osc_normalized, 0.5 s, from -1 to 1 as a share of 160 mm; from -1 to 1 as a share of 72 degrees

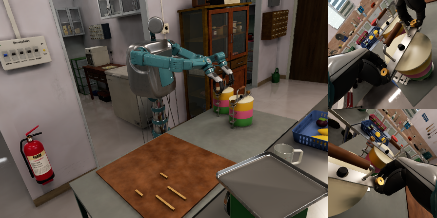R 546 -17 199, 0 0 -100, 88 -48 0, 26, tips 14 26 124, 24 68 125, 6 67 125. L 564 182 200, -1 1 -100, -87 49 1, 26, tips 16 -26 124, 24 -67 125, 6 -68 126. Base. Camera 986 -1461 714, -50 78 -38, 86 49 -11

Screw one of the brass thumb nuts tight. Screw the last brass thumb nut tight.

[-0.010, 0.001, -0.004, -0.002, 0.006, 0.797, 0.44, 0.000, 0.000, 0.000, 0.000, 0.000, 0.000, 0.000, 0.007, 0.000, -0.001, -0.002, 0.004, 0.002, -0.003, 0.795, 0.44, -0.007, 0.000, -0.001, 0.000, -0.007, 0.000, 0.000, 0.000, 0.000, 0.000, 0.000, 0.000]
